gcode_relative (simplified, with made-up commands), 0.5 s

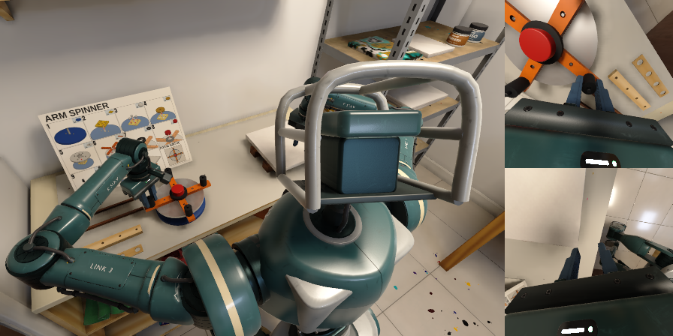R 390 -257 189, -1 0 -100, -92 -38 1, 34. L 471 265 95, 0 0 -100, -51 86 0, 23. Base. Camera -115 267 771, 59 -38 -71, -50 -87 5

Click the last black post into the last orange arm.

T1 G91 G1 X-0.4 Y0.6 Z1.1
T2 G91 G1 X0.5 Y0.3 Z2.9 A0.0 B0.0 C0.0 S14.6
